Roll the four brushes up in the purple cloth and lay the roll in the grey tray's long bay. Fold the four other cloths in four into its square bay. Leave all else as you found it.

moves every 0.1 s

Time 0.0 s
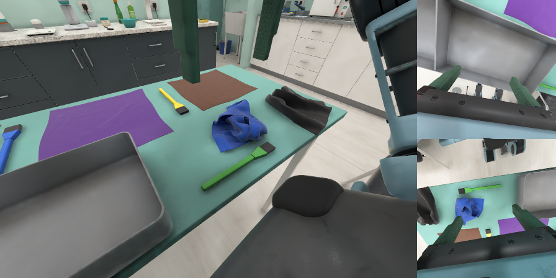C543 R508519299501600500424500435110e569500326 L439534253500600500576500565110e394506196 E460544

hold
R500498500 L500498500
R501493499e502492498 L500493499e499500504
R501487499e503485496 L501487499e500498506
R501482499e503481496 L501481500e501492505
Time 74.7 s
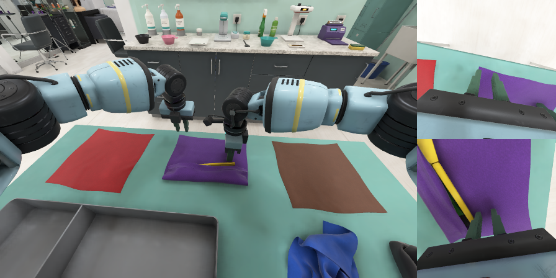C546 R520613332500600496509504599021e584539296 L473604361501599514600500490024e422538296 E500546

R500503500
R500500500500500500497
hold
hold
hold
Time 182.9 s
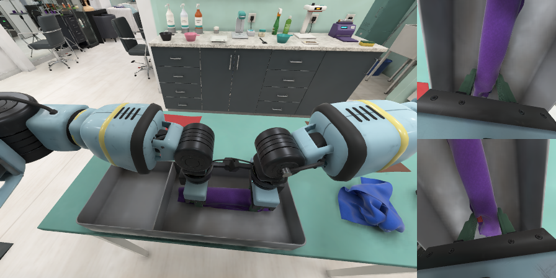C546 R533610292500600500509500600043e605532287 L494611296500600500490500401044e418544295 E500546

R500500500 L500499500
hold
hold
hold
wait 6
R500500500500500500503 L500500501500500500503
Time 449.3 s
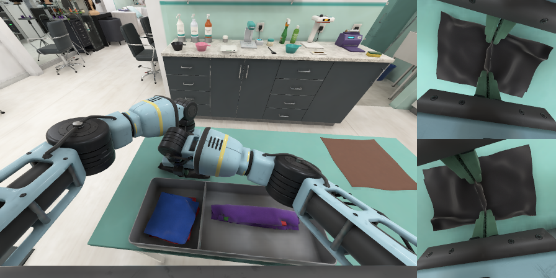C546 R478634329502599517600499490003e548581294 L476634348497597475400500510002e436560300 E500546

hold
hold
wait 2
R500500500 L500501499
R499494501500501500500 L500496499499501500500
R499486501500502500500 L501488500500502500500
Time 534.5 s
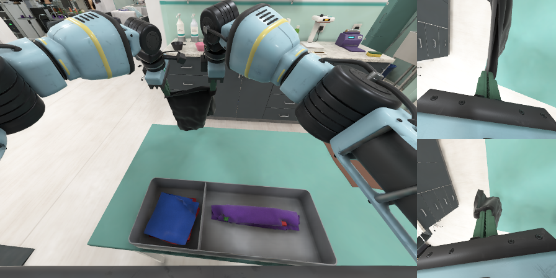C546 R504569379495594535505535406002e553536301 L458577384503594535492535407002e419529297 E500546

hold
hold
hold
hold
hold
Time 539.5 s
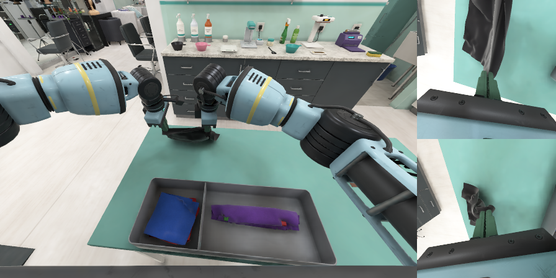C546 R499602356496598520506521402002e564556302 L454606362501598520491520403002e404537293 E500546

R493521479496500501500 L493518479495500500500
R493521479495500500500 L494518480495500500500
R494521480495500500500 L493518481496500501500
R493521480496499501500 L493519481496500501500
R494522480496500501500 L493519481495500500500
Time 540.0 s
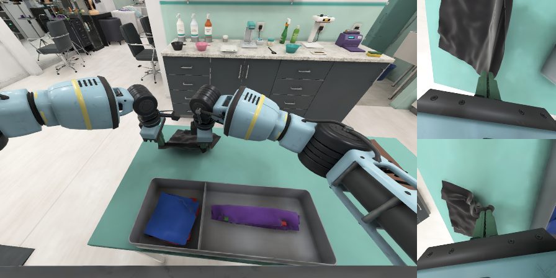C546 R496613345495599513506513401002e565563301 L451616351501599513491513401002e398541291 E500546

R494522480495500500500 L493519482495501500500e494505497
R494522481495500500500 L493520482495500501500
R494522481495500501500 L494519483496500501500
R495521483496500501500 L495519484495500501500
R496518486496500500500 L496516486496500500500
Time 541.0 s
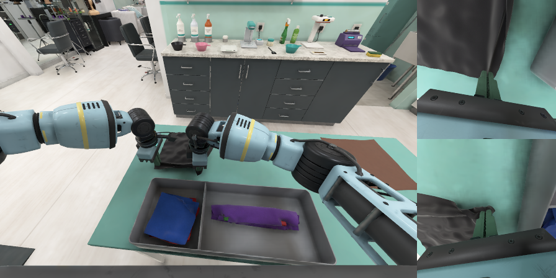C546 R492630331494600501507501400002e564574298 L447631338500600500490500400002e394547289 E500546

hold
hold
R500500500500501500507 L500500500500500500510
L500500500500500500506
R500499500500500500500
R500499500500499500497
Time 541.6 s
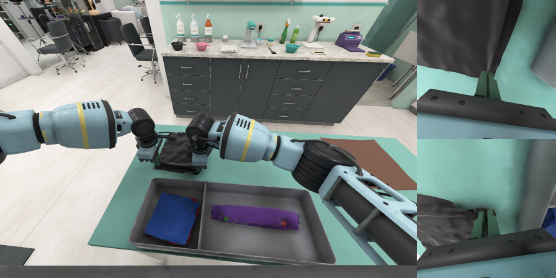C546 R492630331494600501506501400007e564574298 L447631338500600500490500400002e394547289 E500546

hold
R500500500500500500508
hold
hold
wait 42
R500500500500500500512 L500500500500500500512
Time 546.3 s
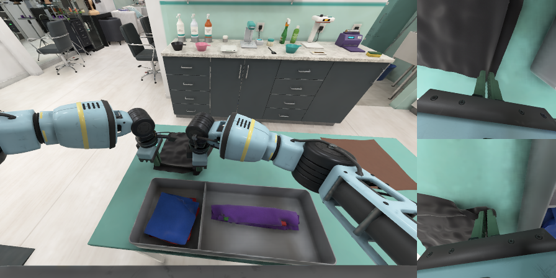C546 R492630331494600501507501400006e564574298 L447631338500600500490500400007e394547289 E500546

hold
hold
hold
R500500500500500500512 L500499500500500500511
R500499500
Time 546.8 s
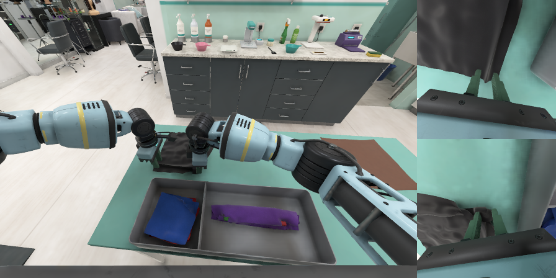C546 R492630331494600501507501400030e564574298 L447631338500600500490500400030e394547289 E500546

R500495500500500500504 L500495500500500500504
R500486501 L500486501
R502480504500501500500 L501480504
R504481510500503499500 L502482510e505489503
R508487517499506498500 L502488517
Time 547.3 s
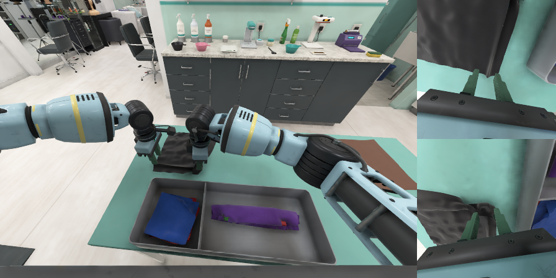C546 R492623333494600501504501400034e564570299 L447624340500600500490500400034e395543289 E500546

R512495523499509498500 L503496523
R513499526499511498500 L504501526
R513501524499510497500 L503504525
R511501520500509497500 L502504521
R508501515500507498500 L502504515
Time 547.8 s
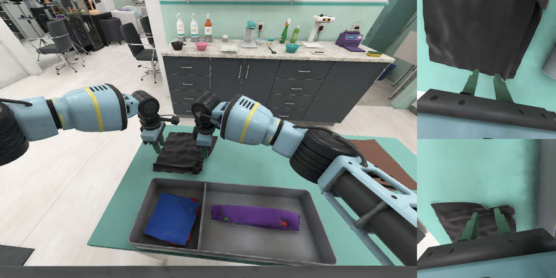C546 R499621345499600500487499401034e561567300 L448624352500600500490500400034e403546294 E500546

R505501510500504499500 L501503509
L500501504
hold
hold
hold
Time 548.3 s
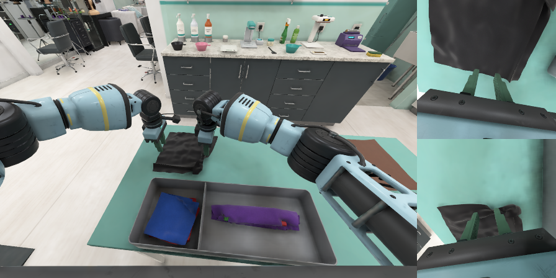C546 R500622348500600500483500401034e560566300 L449624355500600500490500400034e406547295 E500546

R501504503500502500497 L500503501
R501508506500505500494 L500507502
R501512510500507500500 L500511503500501500500
R501515512501508500497 L499513503
R501515511501507500500 L499514503
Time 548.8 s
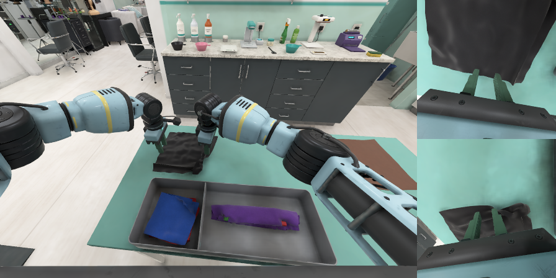C546 R500626351500600500474500403025e557567300 L448629356500600500490500401034e407549295 E500546

R501513510500506500500 L499511503500501500500e505504502
R501509507500505500500 L499508502
R501507505501504500500 L500506501
hold
hold
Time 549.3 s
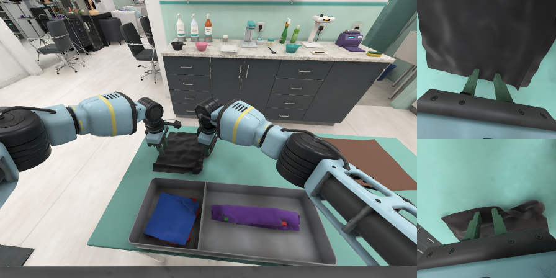C546 R501631355500600501466501406025e553569299 L448633357500600500489500401034e408551296 E500546

hold
L499501500
L499503500
L500504500
L501504500
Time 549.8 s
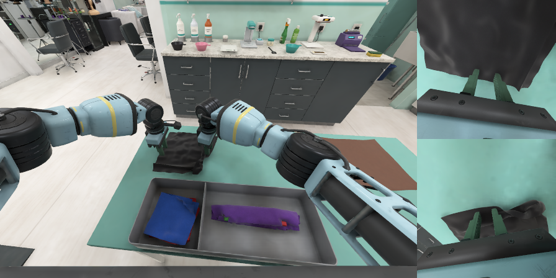C546 R501631355500600501467501406025e553569299 L448634357500600500489500401034e409552296 E500546

L500503500
L500503500
L500504500
hold
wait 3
L500504500499500500496
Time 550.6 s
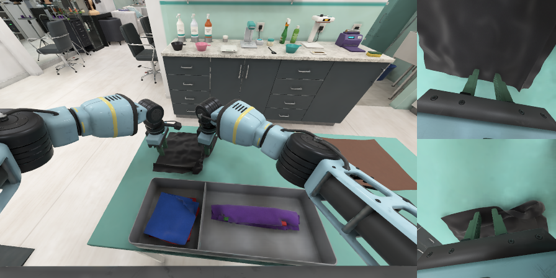C546 R501631355500600501467501406025e553569299 L448634357500600500489500401034e409552296 E500546

L500503500
L500503499500500500497
L500504499500500500490
L500504499500500500497
L499504500500500500506
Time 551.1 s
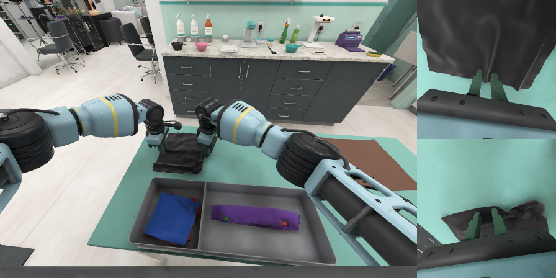C546 R501631355500600501467501406025e553569299 L448634357500600500489500401024e409552296 E500546

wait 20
L499504499
hold
hold
hold
hold
hold
hold
hold
hold
hold
hold
hold
hold
hold
L499505499
hold
L499504499
hold
hold
hold
hold
hold
hold
hold
hold
hold
L499505499
hold
L499504499499500500496
hold
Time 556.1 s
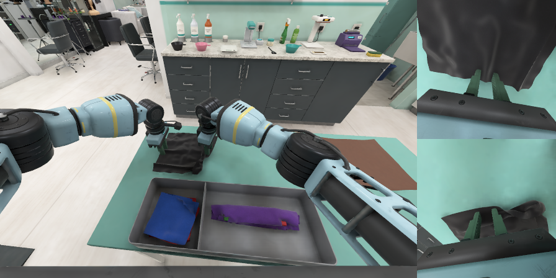C546 R501631355500600501467501406025e553569299 L448634357500600500489500401022e409552296 E500546

hold
hold
L499505500500500500496
hold
L499504499
hold
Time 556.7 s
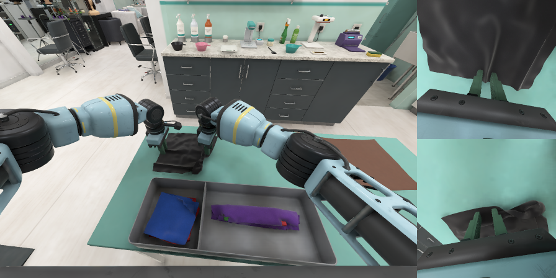C546 R501631355500600501467501406025e553569299 L448634357500600500489500401018e409552296 E500546

L499504500499500500497
hold
L499504499500500500497
hold
L499505499500500500497
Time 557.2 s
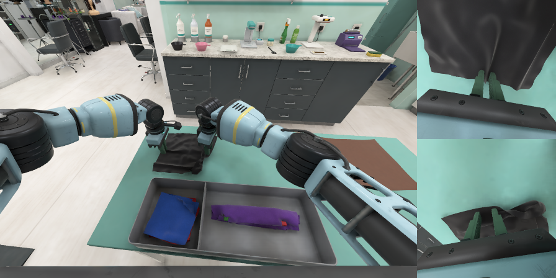C546 R501631355500600501467501406025e553569299 L448634357500600500488500401012e409552296 E500546

hold
hold
L499504499
L499504499499500500497
hold
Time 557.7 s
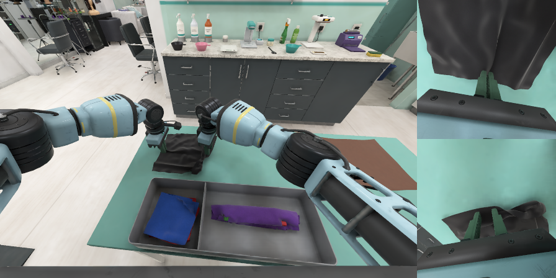C546 R501631355500600501467501406025e553569299 L448634357500600500488500401003e409552296 E500546

L500504499500499500497
hold
hold
L499505499499500500504
hold
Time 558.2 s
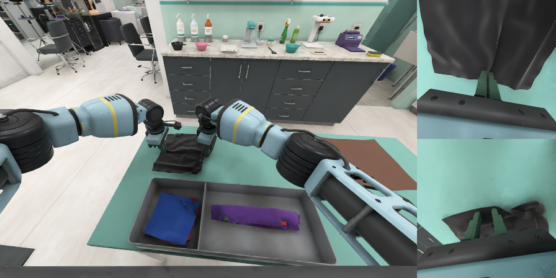C546 R501631355500600501467501406025e553569299 L448634357500600500489500401002e409553296 E500546

hold
L500504499
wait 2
R500501501
hold
R499502500
R499503500
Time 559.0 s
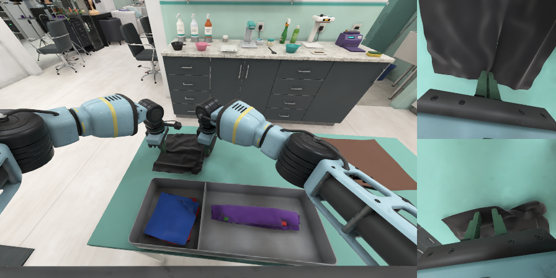C546 R501631355500600501467501406025e553569299 L448634357500600500489500401002e409553296 E500546

hold
R500502500
R500502500
R500502501500500500497
R502502500
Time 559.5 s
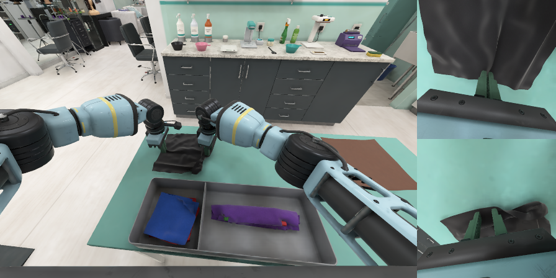C546 R501632355500600501467501406022e553569299 L448634357500600500489500401002e409553296 E500546

R505502499
R508502498
R509502498
R509502497
R509502497
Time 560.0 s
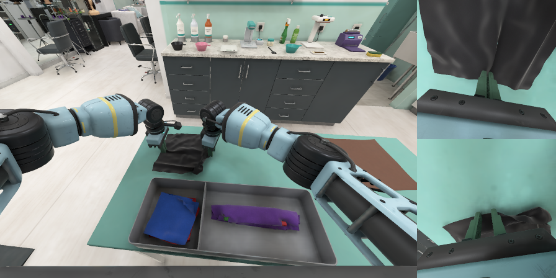C546 R505633353500600501467501406022e558570299 L448634357500600500489500401002e409553296 E500546

R509503497499500500503
R508503497
R507502498
R505501499
R503501499
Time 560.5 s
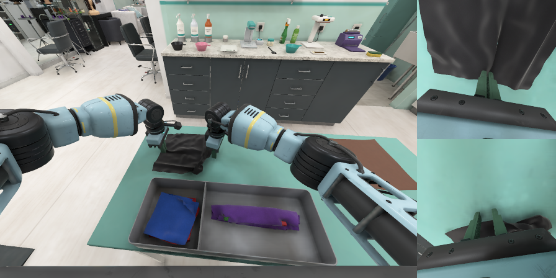C546 R509634352500600500467500406025e563572299 L448634357500600500489500401002e409553296 E500546

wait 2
R500500501
hold
R499498501500500500497
R498494501
R495492502500499500500
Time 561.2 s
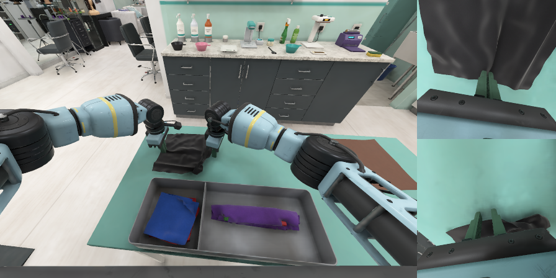C546 R508632352500600500467500406022e563571299 L448634357500600500489500401002e409553296 E500546

R491491503500498500497
R488493505500498500496
R486497507
R487501506500499500500
R490504504
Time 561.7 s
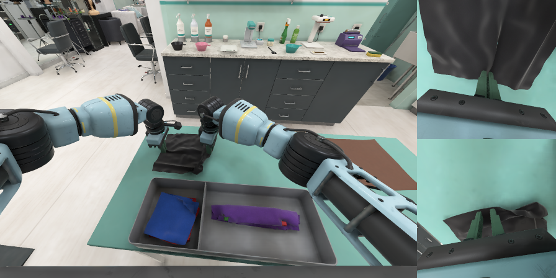C546 R502630355500600500470500405018e555568299 L448634357500600500489500401002e409553296 E500546

R495507503
R499508502
R500506501
hold
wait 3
R500502500
